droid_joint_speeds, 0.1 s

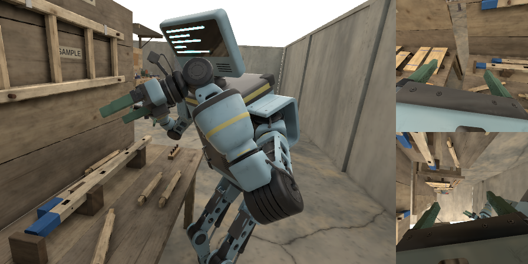R joints 15 46 45 139 -67 85 -41, 333 -297 363, 41 79 -45, -91 34 -23, 110. L joints 93 45 -26 122 -119 87 8, 552 218 506, 80 -37 -46, -55 -77 -33, 110. Torso joints 411. Base. Camera 663 749 620, -51 -82 -27, -85 52 6

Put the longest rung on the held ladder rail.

[-0.07, -0.31, 0.03, -0.22, 0.17, -0.13, 0.14, 0.36, 0.00, 0.00, 0.00, 0.00, 0.00, 0.00, 0.00, 0.00, 0.000, 0.000, 0.000, 0.00]
